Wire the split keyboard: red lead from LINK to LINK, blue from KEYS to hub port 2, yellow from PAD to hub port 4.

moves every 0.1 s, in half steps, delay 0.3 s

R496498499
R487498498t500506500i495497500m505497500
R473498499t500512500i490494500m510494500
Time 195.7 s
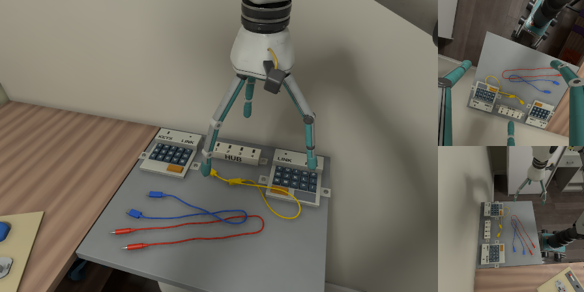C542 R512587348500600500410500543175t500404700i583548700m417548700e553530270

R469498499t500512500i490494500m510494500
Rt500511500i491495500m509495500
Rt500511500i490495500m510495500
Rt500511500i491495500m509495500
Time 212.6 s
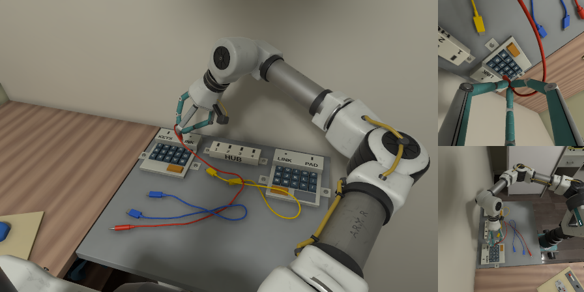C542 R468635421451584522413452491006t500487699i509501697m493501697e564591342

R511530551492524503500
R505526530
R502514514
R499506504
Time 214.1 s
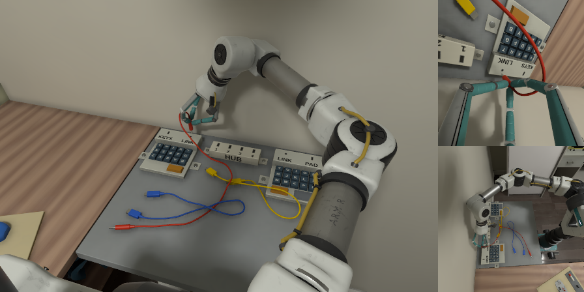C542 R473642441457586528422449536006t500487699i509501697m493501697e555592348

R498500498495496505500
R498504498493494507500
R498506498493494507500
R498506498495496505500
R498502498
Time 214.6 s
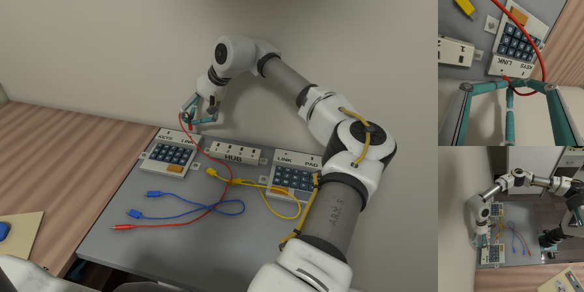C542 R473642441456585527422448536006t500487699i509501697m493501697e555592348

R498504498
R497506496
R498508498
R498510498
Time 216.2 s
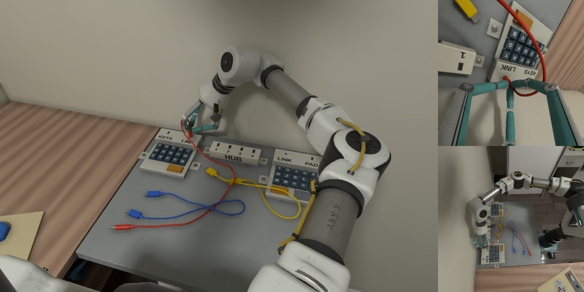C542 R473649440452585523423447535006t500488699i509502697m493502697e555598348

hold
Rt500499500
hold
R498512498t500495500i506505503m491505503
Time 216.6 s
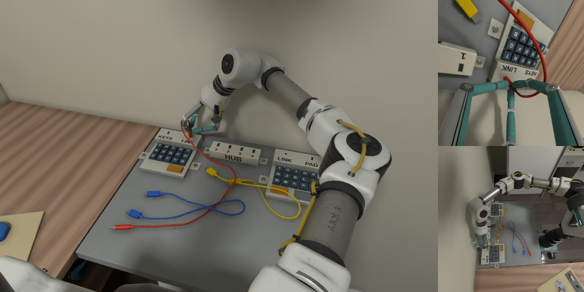C542 R473650440451584523423446535007t500488699i509504697m493504696e555598348

R497504496i508506504m489506504
R495494495i509506504m488507504
R493484495m495503502
R495482495i500500499m501500500
R497490494m503498499
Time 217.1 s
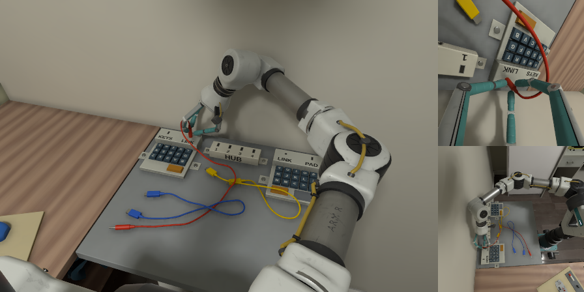C542 R473651440452585523423447536021t500483699i515509700m485509700e555599348

R499490496i498499499
R503482493
R506470489i500499500
R513452482
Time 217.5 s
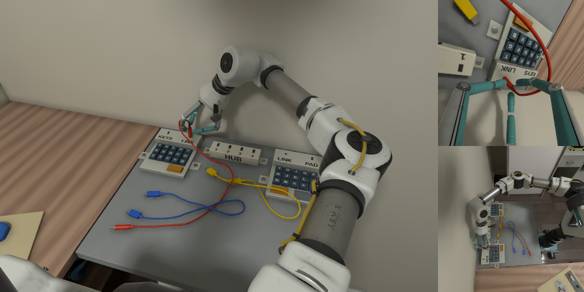C542 R473649439452585523423447536023t500483699i515509699m484509700e555597348

R516438473500498500500e522466486
R516422461500496500500
R513416445504488497500
R500420421515464495500
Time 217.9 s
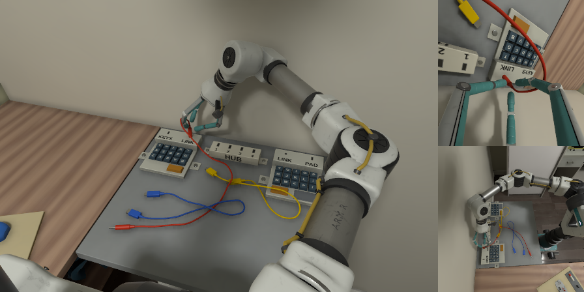C542 R475644438452585523423447536022t500483699i515508699m485509700e557595347

R489430402529434493500
R481450400541412491500i500501500
R474466407547404492500
R470484418550400493500
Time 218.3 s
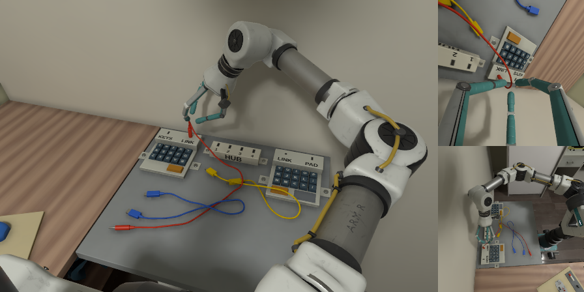C542 R476630427451584522419447523022t500483699i515508699m485509700e563588342

R468494422552400495500
R469500428554402497500
R470504430557404500500
R468508432559404502500
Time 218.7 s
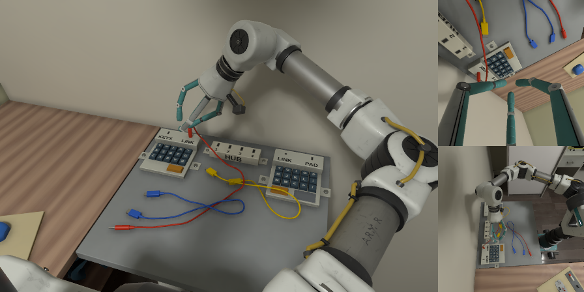C542 R472624411444582515421453460022t500483699i515509699m485509700e570590337

R468512434562404504500
R468514434564406505500
R466516435564408507500
R467520437566408509500
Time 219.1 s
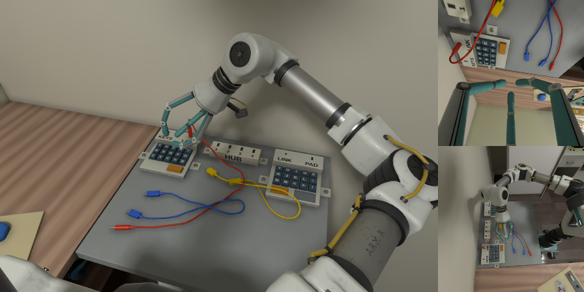C542 R466625398438578508460477411022t500483699i515509699m485509700e572598335

R465526437567410511500
R465530439569412512500
R465532437569414514500
R463538437572414516500
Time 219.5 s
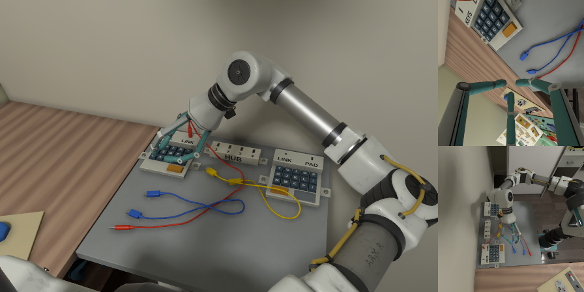C542 R461628387432573501515515402022t500483699i515509699m485509700e573607333

R463544437574416520500
R461554438575418522500
R463562437575422522500
R463576439567430521500
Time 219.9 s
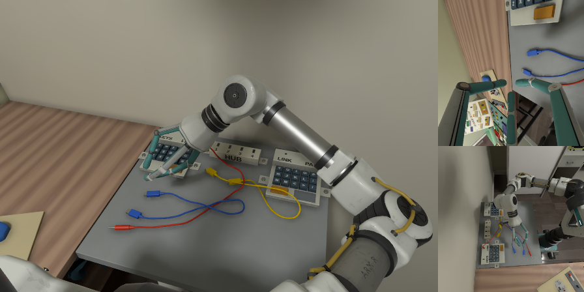C542 R455634375427568494555554437022t500483699i515509699m485509700e572619330

R466584445556442519500
R472584458537462514500e495560458
R481572473519482507500
R490550488
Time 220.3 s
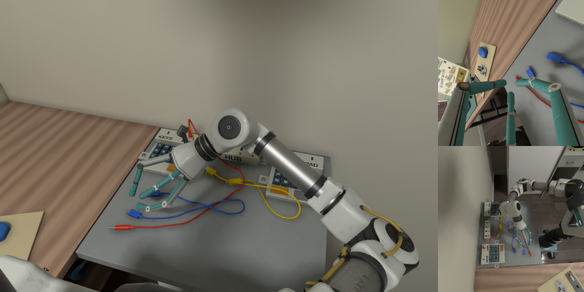C542 R448645364423562487563577494022t500483699i515509699m485509700e570633325

R495530495
R498514498
hold
hold
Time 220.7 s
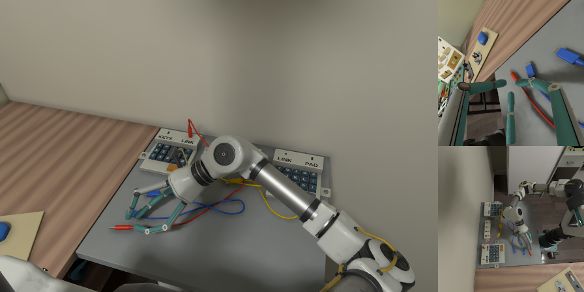C542 R445657360421560485559580511022t500483699i515509699m485509700e569642319

hold
R491500497t500499500
R483502495t500503499i495497498m506497498
R479510494500504500500t500501500i500499500m501500500
R481518495t500504499i495497498m505497498
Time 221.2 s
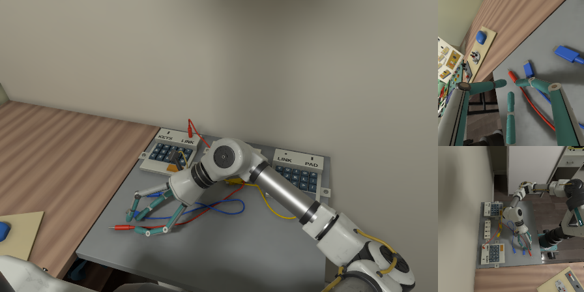C542 R445659360422560486559580511022t500483699i515509699m485509700e569642319

R487522496502506500500t500508498i490494497m510494497
R491520497t500499501i502501501m498501501
R495514497
R498508500500500500500
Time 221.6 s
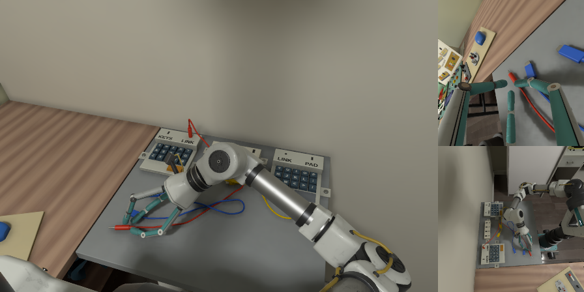C542 R442661359421560487559580510014t500486698i511506698m489507698e568643319

R497504505i505505502
R493502509
R491498508
R490500504
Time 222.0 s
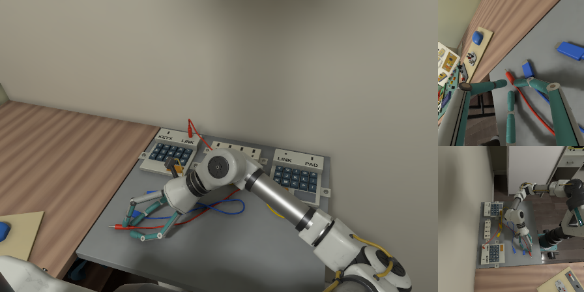C542 R442663359421560488559580510019t500484700i514507699m486508700e568645318

R492504501
R494508499
hold
Ri501502501
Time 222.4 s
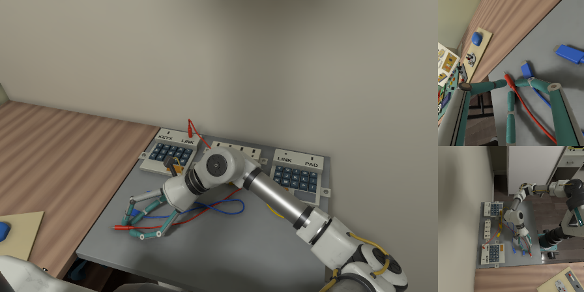C542 R441664361421560488559580510020t500484700i514508699m486508700e567645319

Ri501503501
hold
Ri502504501m499503500
Rt500503500i492497498m508497498
Ri490496497m510496497
hold
Rm506498498
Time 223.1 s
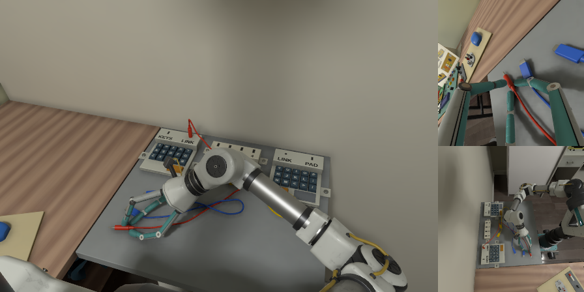C542 R441664361421560488559580510018t500484700i514506699m486507699e567645319

R498498498i494500498
Ri493499498
hold
hold
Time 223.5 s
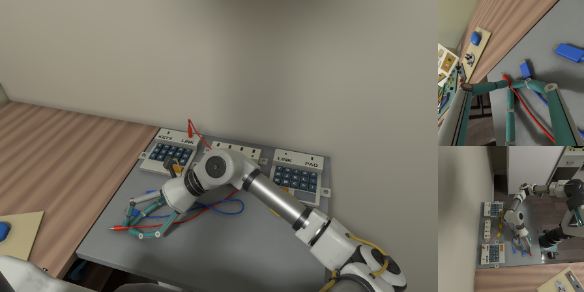C542 R441665361421560488560580510008t500487700i508503697m491504698e567646319

hold
hold
hold
Ri493498497
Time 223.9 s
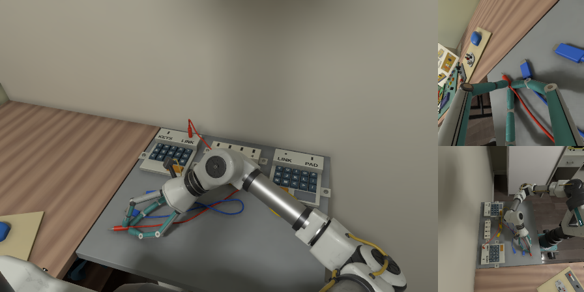C542 R441665361421560488559580510008t500487700i508503697m491504698e567646319

R498496498i492498497
R498492498
R498488498i492498497
R498480498
R498476498
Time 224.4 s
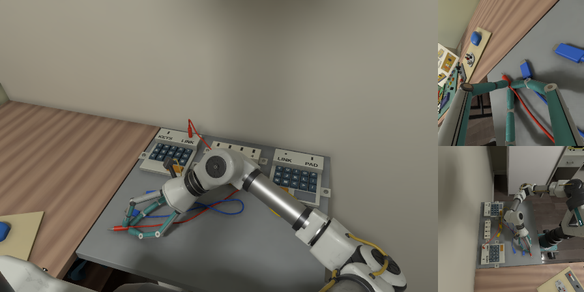C542 R441665361421560488559580510007t500487700i507502697m491504698e567646319

R498480498
hold
R498496498
hold
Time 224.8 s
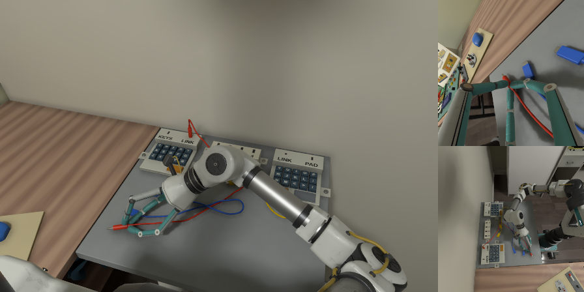C542 R441662361421560488559580510007t500487700i506501696m491504698e567644320

hold
Ri483494492m517492493
hold
Ri484496493m516493493
Ri484499494m516496494
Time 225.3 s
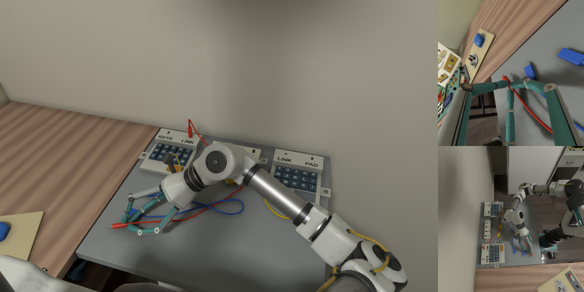C542 R441661361421560488559580510007t500487700i506501696m491504698e567644320

Rt500501500
Rt500502499
hold
hold
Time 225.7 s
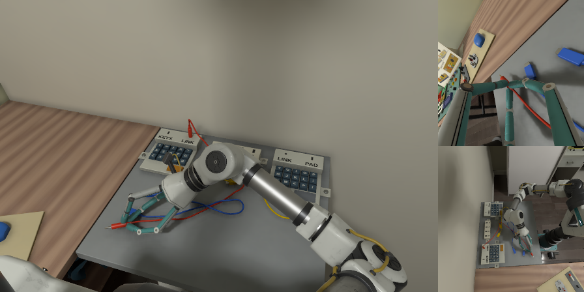C542 R441661361421560488559580510006t500486700i505498695m491501697e567644320

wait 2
R512496498496504499500
R530494497491508497500
R556490496485514496500
R577486497481518495500
R597480499472526493500
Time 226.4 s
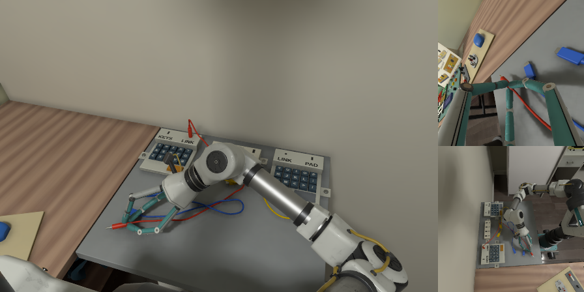C542 R442661361421560488560580508005t500487699i505498695m491501697e567644320

R612476501464532490500
R620472504455542487500
R621472507449550485500
R618470512443558486500
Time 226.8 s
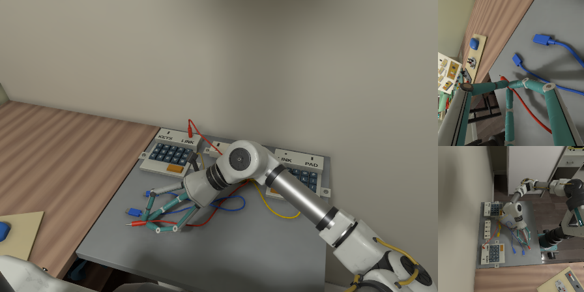C542 R456658361422561490562578490005t500487699i505498695m491501697e575640313

R610468515439562486500
R603470519439564486500
R595470520439566486500
R587472521439566488500
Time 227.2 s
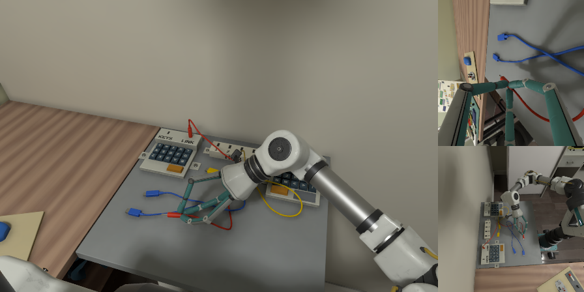C542 R478654363424565494558563448005t500487699i505498695m491501697e586631302

R583472522439568490500
R577474525441568490500
R574474528441570490500
R570474528444570491500
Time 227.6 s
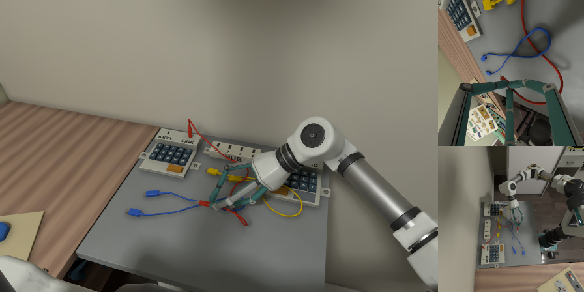C542 R495649366428569498533532411005t500487699i505498695m491501697e592622295

R566474529444572493500e512462488
R564476530444572495500e510462490
R563476534446574495500
R561478536447574497500
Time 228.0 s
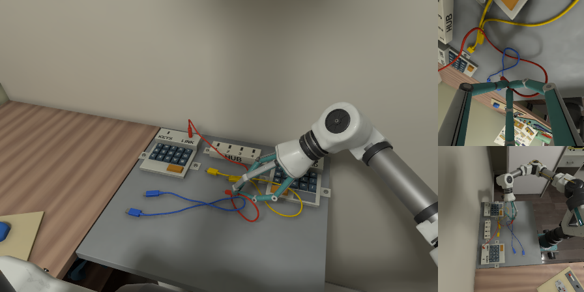C542 R509645372432573503493498400005t500487699i505498695m492501697e595615292

R557478539449576499500
R555478539449576499500
R554480543449576501500
R551482546450578503500
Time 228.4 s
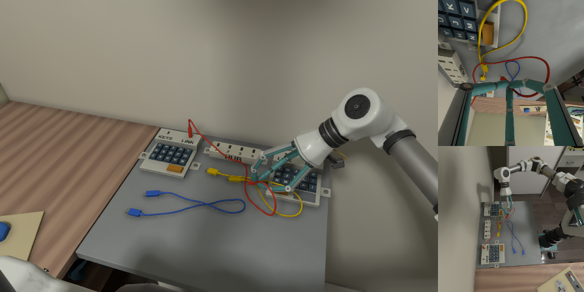C542 R521642378436576508451467419005t500487699i505498695m492501697e597609291

R550484552452578502500
R549484559454578504500
R548488565454578504500
R546492579456578506500
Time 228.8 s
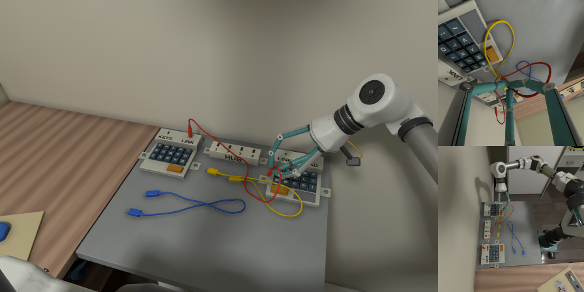C542 R531639387440579513423448463005t500487699i505498695m492501697e597605293

R542496590460576505500
R533506598468560505500
R523514596478542504500
R510518581490522502500
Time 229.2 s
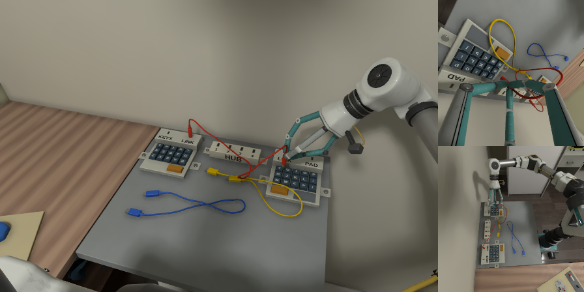C542 R540638399445582518420442516005t500487699i505498695m492501697e595602300

R503516564
R499512539
R498506521
R497502509
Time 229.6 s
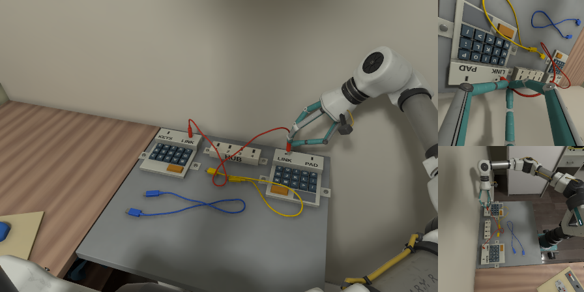C542 R545641416447583520428444542005t500487699i505498695m492501697e589600313

hold
hold
hold
hold
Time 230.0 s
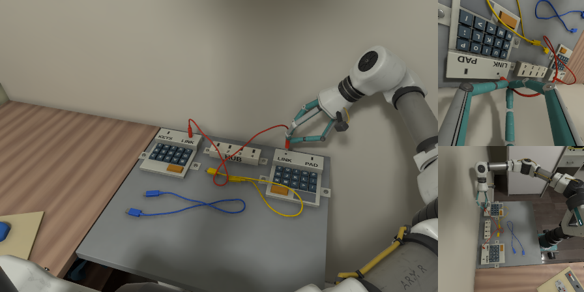C542 R545642420448583521428444542005t500487699i505498695m492501697e586601317

R499500494499504506500
R501504494498508513500
R503508493
R501506496
R497504496
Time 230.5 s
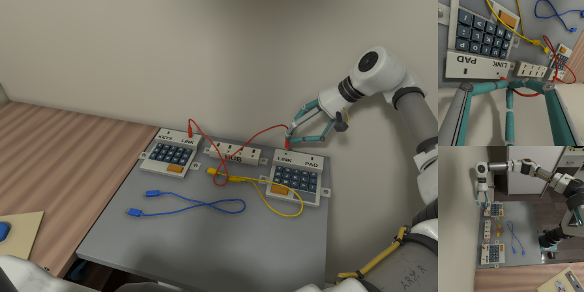C542 R545642420447582521430443543005t500487699i505498695m492501697e586601317

R495504497
R498508498
R498510498
R498510498
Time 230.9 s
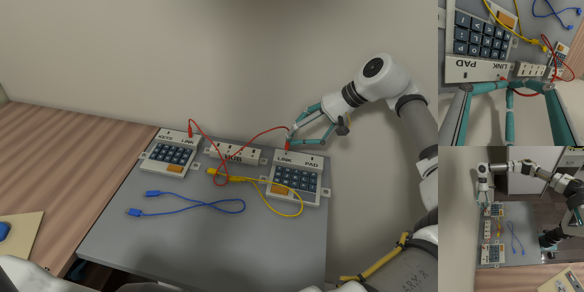C542 R545644419444580522433441545005t500487699i505498695m492501697e587603315

R498510498
R498512498
R498514498
R498514498
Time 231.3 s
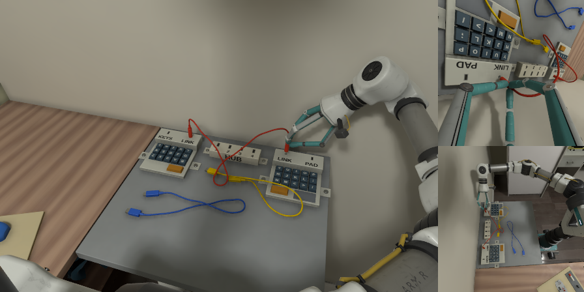C542 R545646419444580522433441545005t500487699i505498695m492502697e587604315

R499512496
R499514496
R500516498
R500518498
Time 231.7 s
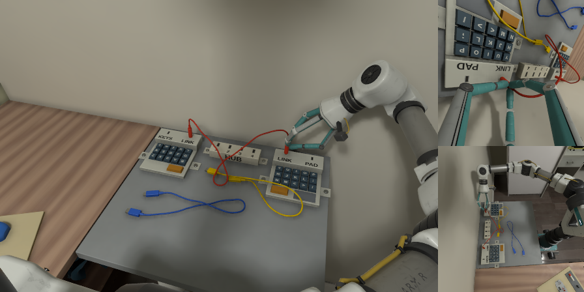C542 R545648419444580522433441545005t500488699i506499695m492502697e587605315

R500516498
R499516496t500499501
Rm515493494
Ri483495494
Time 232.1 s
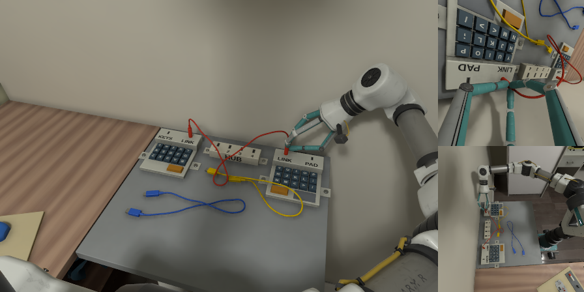C542 R545649419444580522433440545005t500488699i506500696m492503697e587606315

Ri486495495
hold
R498512498i490496496m512494496
R497504496i496499499m504498499
R495494495t500499500i500500501m499500500
R495490493t500498500i501500500m499500500
Rt500497500i502501500m499500500
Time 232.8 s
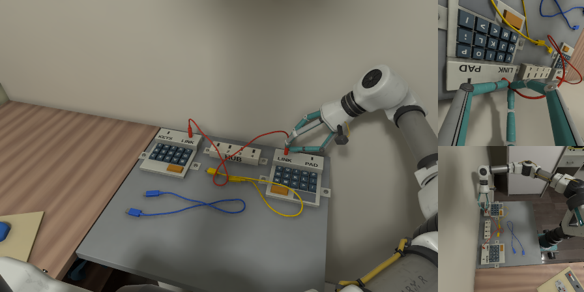C542 R546650419444579523434440545006t500487700i506502696m492505697e587606314

R495490495t500497500m499501500
R495488497t500495500i505504501m497503500
R501480492i506505502m495505500
R506468489i507505503m495505501
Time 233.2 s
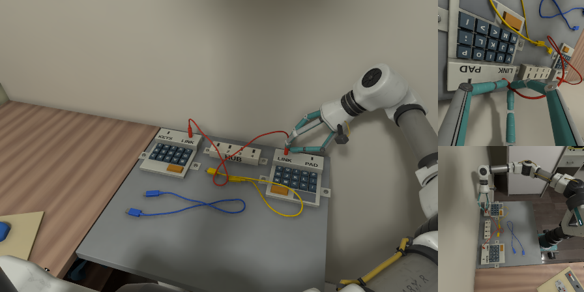C542 R546649419444580522433441545010t500485700i507502696m489505698e587606314

R511450482i505504502m497502501
R508434478500498500500
R491418473504490499500i502502501
R469412471512478498500e505468495
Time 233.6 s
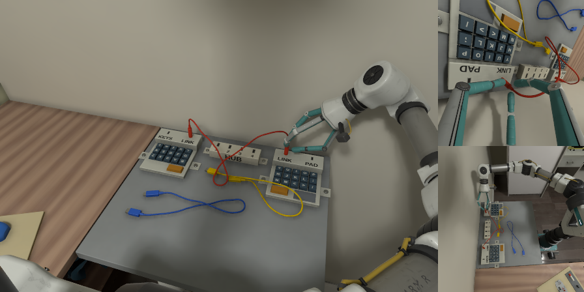C542 R546647418444580522433441545023t500480700i514507698m484510698e588605313

R439422466528452495500
R419440463543426492500
R406462463554408493500
R407476467560404494500
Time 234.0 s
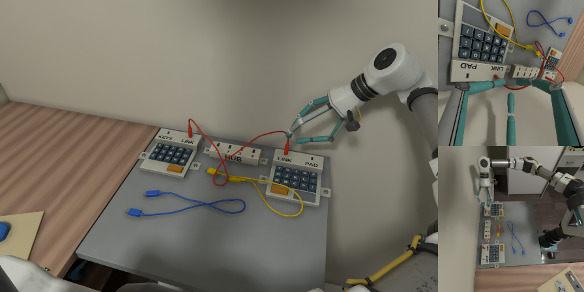C542 R546634414443580521431440540027t500480700i517510700m483510699e589600312

R408488471562404497500
R412492475565404499500
R412500475565406501500
R413504479567408503500
